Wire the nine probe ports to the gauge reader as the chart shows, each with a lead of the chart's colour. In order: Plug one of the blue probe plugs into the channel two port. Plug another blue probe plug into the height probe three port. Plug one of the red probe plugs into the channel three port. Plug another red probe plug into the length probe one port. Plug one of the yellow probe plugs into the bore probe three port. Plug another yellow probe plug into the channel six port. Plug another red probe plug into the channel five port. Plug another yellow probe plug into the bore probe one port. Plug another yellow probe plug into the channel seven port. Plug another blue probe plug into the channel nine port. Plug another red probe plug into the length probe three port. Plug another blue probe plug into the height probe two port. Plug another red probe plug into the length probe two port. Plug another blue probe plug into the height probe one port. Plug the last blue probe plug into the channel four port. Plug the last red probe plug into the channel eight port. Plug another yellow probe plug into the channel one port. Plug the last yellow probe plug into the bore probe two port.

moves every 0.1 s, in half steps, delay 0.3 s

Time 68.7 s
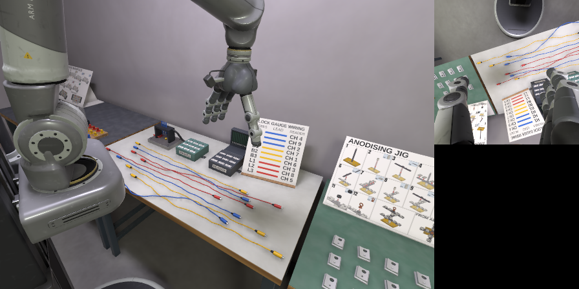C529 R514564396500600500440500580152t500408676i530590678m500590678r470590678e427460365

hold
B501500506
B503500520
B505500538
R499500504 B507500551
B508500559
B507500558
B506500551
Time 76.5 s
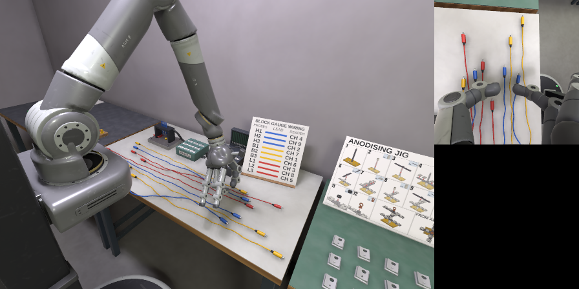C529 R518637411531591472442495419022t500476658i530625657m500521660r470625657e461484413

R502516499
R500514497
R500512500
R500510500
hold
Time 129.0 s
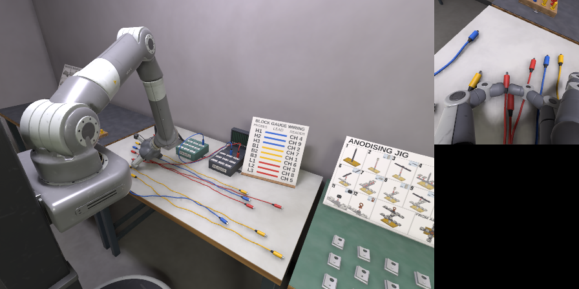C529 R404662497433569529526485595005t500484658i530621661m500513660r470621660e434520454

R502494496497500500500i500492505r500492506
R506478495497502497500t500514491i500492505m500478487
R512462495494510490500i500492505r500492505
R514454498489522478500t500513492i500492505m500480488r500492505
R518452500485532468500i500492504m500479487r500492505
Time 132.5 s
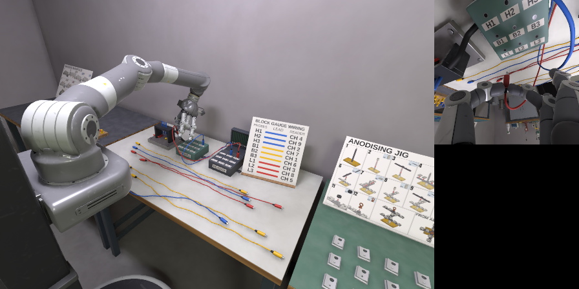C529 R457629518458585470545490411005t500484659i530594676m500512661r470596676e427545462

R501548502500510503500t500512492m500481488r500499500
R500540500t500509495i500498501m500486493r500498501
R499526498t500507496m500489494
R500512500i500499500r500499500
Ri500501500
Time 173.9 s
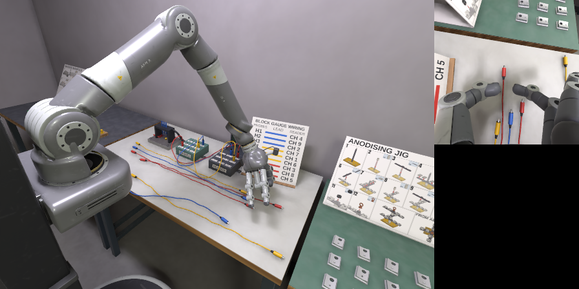C529 R559643424548582469452495412022t500476658i530622659m500521660r470624657e471506427

R531552487484498487500
R530556485480498486500
R522554492484496487500
R515548495488496489500
R507536496492498494500
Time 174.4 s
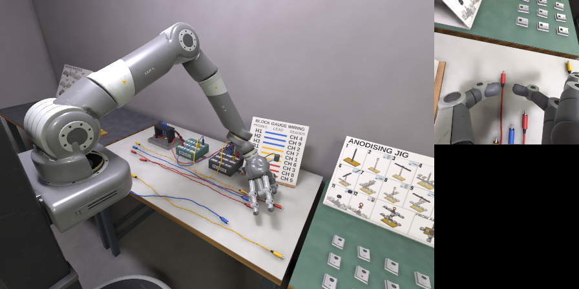C529 R564652421554575462452489413022t500476658i530622659m500521660r470624657e472516434

R502524499
R500512500
R500504500
hold
hold
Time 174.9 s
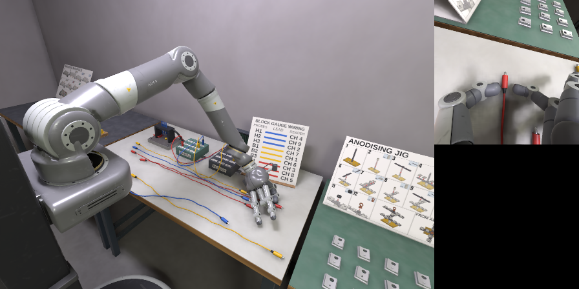C529 R567662420559568457453485413022t500476658i530622659m500521660r470624657e471533442

Rt500505500i500502498m500495500
hold
Rm500495500
Rt500503500i500503497m500495500
Rt500503500m500495500
Rt500503500m500495500
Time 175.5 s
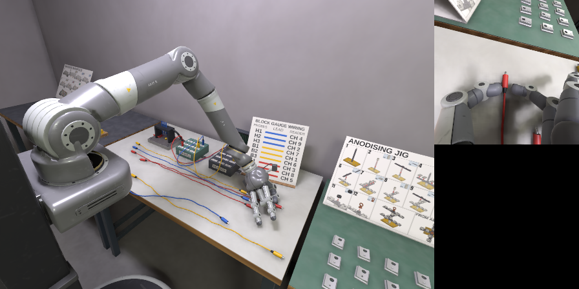C529 R567662420559569457453485413014t500480658i530621660m500517660r470624657e471533443

Rt500504500m500495500
Rt500504500m500495500
Rt500501498m500496497r500499501
Rt500506496i500500499m500488492r500494505
Rt500510493i500496503m500482488r500493506
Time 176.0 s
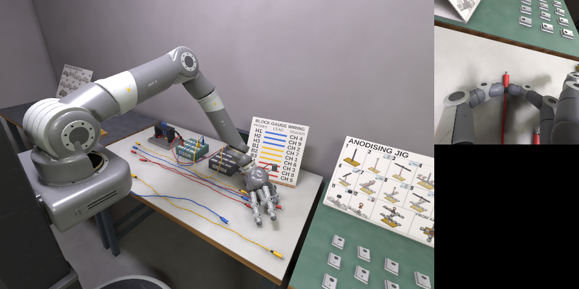C529 R567662420559569457453485413005t500483659i530621661m500512661r470624657e471533443

Rt500507495i500493506m500487492r500492506
Rt500505496i500494505m500491494r500492506
Rt500506496i500496503m500490494r500492506
R498490501t500507496i500496502m500488493r500492505
R492472507502504499500t500509495i500498501m500486491r500492505
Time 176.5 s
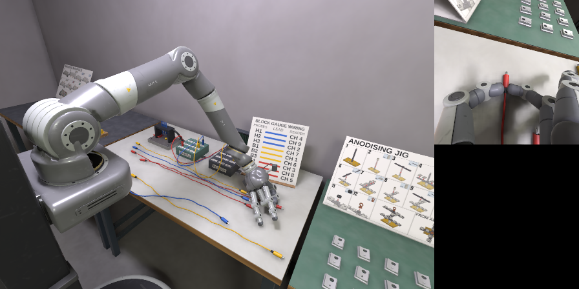C529 R567662420559568457454485413005t500483658i530613667m500511660r470617663e471533442

R485448516503514500500t500510494i500499501m500484490r500492505
R474428528504528505500t500507496i500494504m500489493r500492505
R467422541507542508500i500495503m500488493r500492505
R460426555508554509500t500509495i500498501m500486492r500492504
R457436563509560511500t500510494i500500499m500484490r500492504e526492475
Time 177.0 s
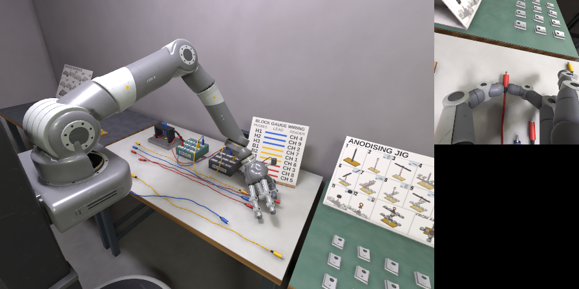C529 R564654422555569453447486416005t500483658i530609670m500511660r470607670e470527441

R457448566512560511500t500511493i500499501m500482488r500494503e545504464
R461456562513560510500t500513492i500496502m500480487e551518464
R464462560515562508500t500514492i500497502m500479487e537530479
R462466564516562507500i500501499e525534492
R462470564520560504500i500500499
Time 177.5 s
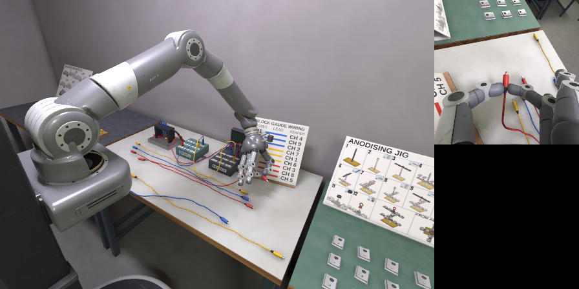C529 R552636438522578441414487451005t500483658i530604672m500511660r470596676e476520433

R463474561523560502500
R463478558524560500500i500497501
R466480558524560498500i500495503
R466482558525558495500i500494503
R467484554528556492500
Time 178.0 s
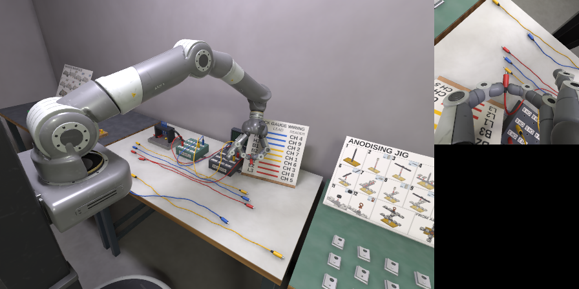C529 R540628457485589457401488508005t500483658i530601674m500511661r470595676e483524428

R465486551529556488500
R466488550530554485500
R466490550530552480500
R469494547529552475500
R468496543529550472500
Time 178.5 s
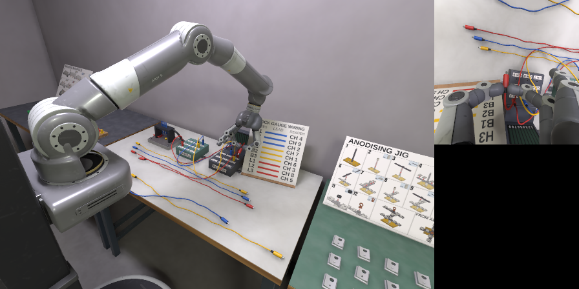C529 R532624471479597486415489551005t500483658i530595676m500511661r470595676e482514422

R472498538528546468500
R475502535525544465500
R476504531521540463500
R481504524517532467500
R486504517514526470500
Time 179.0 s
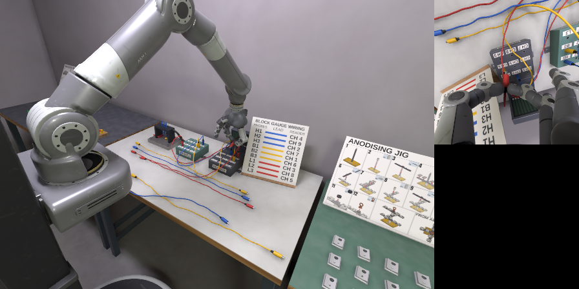C529 R524624485510598518446490584005t500483658i530595676m500511661r470595676e466491419

R490506513511522472500e418502552
R491508511509520474500e418512555
R492510509508518475500e409524560
R494512508506512479500e415532557
R495518504504508486500e435534547
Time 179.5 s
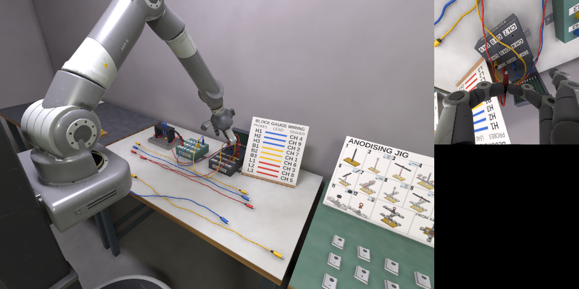C529 R521625490540589523466491594005t500483658i530595676m500511661r470595676e444490431

R498516501502504490500
hold
R500504500t500512492i500499500m500481488r500499500
Rt500509495i500498501m500486492r500498501
Rt500507496m500490494
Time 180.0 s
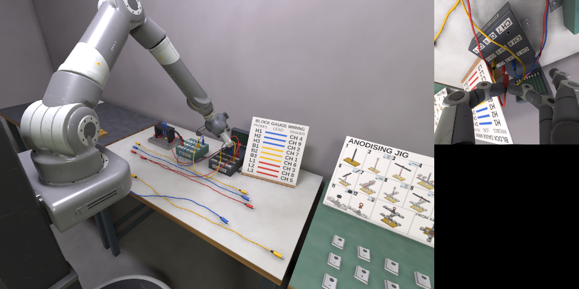C529 R520628491552583523472492596005t500483658i530595676m500511661r470595676e431496441

hold
R500500497i500500499r500501500
Ri500501499
R502500499
hold
R501506502497502500500
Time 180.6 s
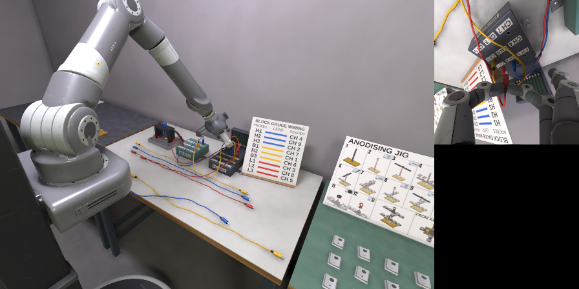C529 R521629491552582522472492596005t500483658i530593677m500511661r470594677e430496442

R500520506492502497500
R498536507489502496500
R497546505i500501500m500489494r500500499
R502546499499500498500m500490494
R500540497m500489494
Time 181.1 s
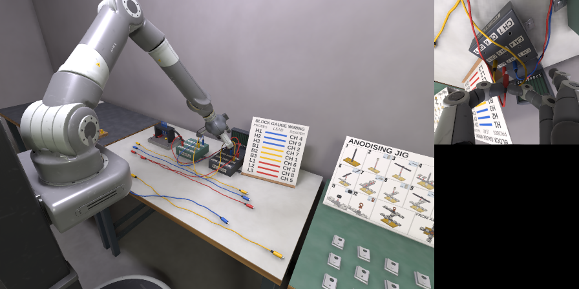C529 R521632492553583519472496596005t500483658i530594676m500511661r470594677e427502446

R499528498
R498516501
R500508500
R500506500
R500506500
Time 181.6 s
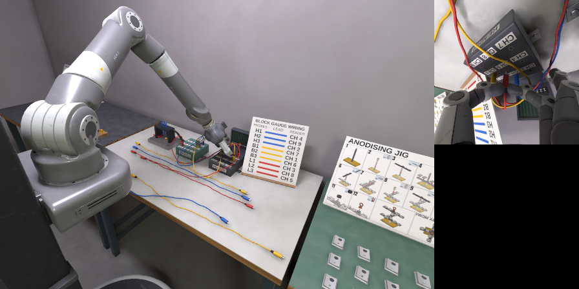C529 R521642492554583517473498596005t500483658i530595676m500511661r470594676e428509450

R499504498
hold
R499504498t500508496m500488493
Rm500488494
R499504498m500487493
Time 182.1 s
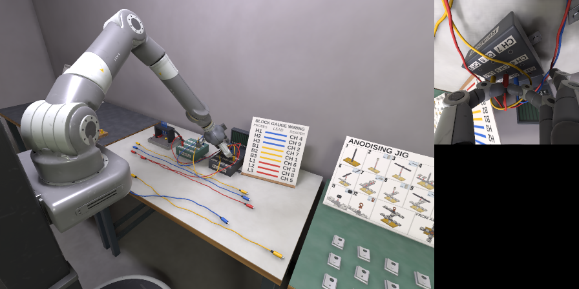C529 R520643492554582517473498596005t500483658i530595676m500511661r470594676e427510451

Rt500510495m500485491
Rt500511494m500483490
Rt500512493m500481488
R499502498500500503500t500514492m500478486
R497500500498500507500
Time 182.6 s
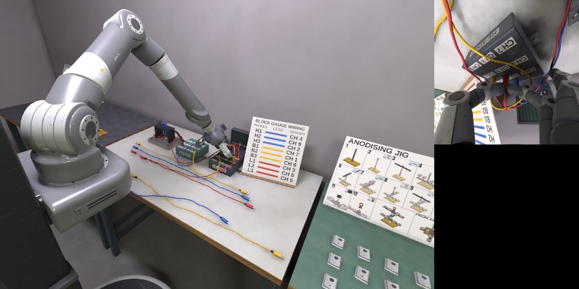C529 R520644492554582517473498596005t500483659i530595676m500511661r470594676e427510451

R498500501497500508500t500514491
R498500501498500510500t500513492i500499500m500480487
R498500501498500510500t500511493m500483489r500499501
R499500498496500511500m500484490
R499500498496498514500t500508495i500499500m500487493
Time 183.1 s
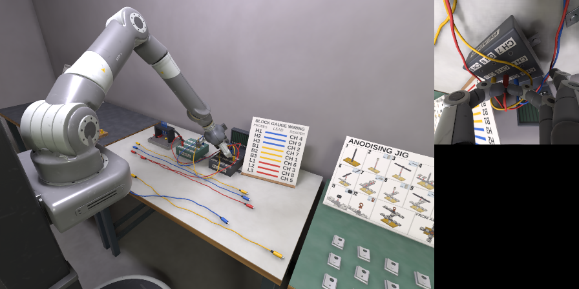C529 R520644492550585516473498596005t500483659i530595676m500511661r470594676e433507449

R500500500497500515500
R502500499497500515500t500508496m500488494
R502500499496500517500t500509495i500501500m500486492
R502500499496500520500t500510494m500484491r500501500
R500500500494500524500t500509495m500486492
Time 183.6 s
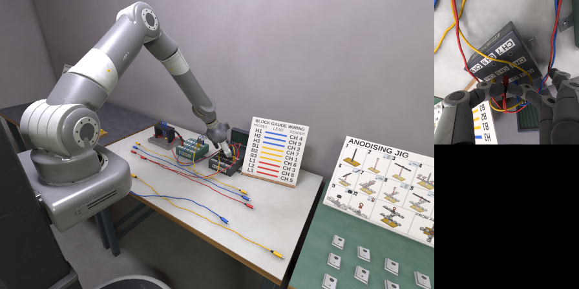C529 R519644491541590514473498596005t500483659i530593677m500511661r470593677e442504444

R500500500494498526500t500508495m500487493
R502500499494498526500t500510494m500485491
R503500500493500529500t500511494m500483490
R503500500493500529500t500512493i500501500m500481489
R503500500493500529500t500513492m500480487
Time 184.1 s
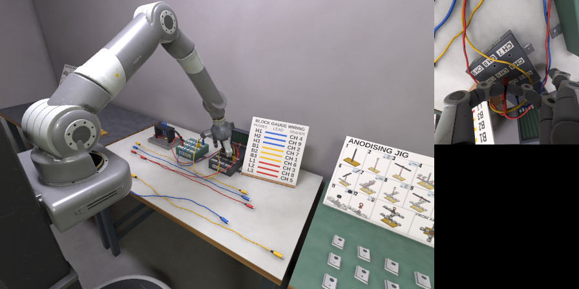C529 R519643491523597509473497596005t500483659i530594677m500511661r470595677e458503436

R503500500493500529500t500515491m500478485
R503500500493498529500t500514492i500499500m500479487
R503500500493498529500t500514491m500478486
R503502500494500524500t500515491m500477485
R500504500
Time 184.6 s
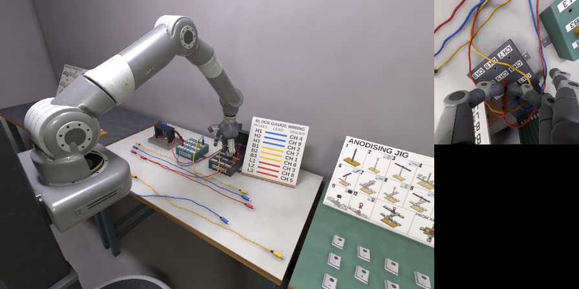C529 R519643491496600503473496596005t500483659i530595676m500511661r470595677e472511431

R497506500500500503500
hold
hold
R498506501
R496506501t500519488i500501500m500471479r500500499
